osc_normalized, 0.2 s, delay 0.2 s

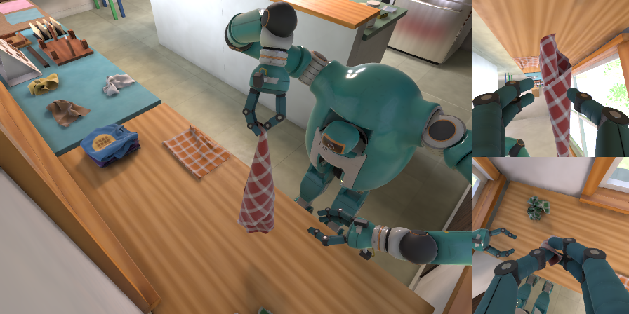R 485 -63 1311, 41 25 -88, 39 -92 -8, 0, tips 0 -2 142, 12 5 145, -12 6 145. L 438 132 1056, 19 -87 -46, 98 13 16, 45, tips 0 32 146, 12 -30 147, -12 -31 147. Base. Camera 868 252 1761, -46 -49 -74, -72 69 0

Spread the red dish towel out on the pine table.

[0.000, -0.016, 0.001, 0.066, 0.044, -0.192, 1.00, 0.000, 0.000, 0.000, 0.000, 0.000, 0.000, 0.000, 0.000, 0.000, -0.009, -0.022, -0.003, -0.060, 0.011, 0.060, 0.28, 0.000, 0.000, 0.000, 0.000, 0.000, 0.000, 0.000, 0.000, 0.000, 0.000, 0.000, 0.000]
